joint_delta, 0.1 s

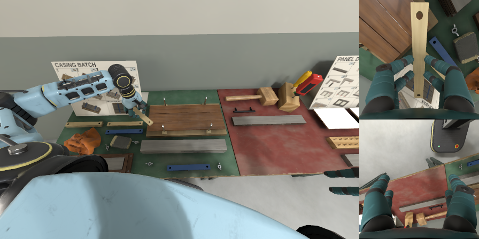R joints 81 121 -62 139 109 -99 -69, 245 -402 291, 0 0 -100, 0 100 0, 112, tips 19 -66 131, 19 66 131, -19 66 131, -19 -66 131. L joints 50 75 -62 115 76 -84 14, 405 325 111, 0 0 -100, -90 43 0, 18, tips 19 17 130, 19 -17 130, -19 -17 130, -19 17 130. Torso joints 732. Base. Head 16 58. Camera 118 19 617, 51 15 -85, 27 -96 0

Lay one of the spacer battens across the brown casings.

Ri500500500r500500500 L529452502496500461414485t500489495i500520491m500519491r500480491 B500500500
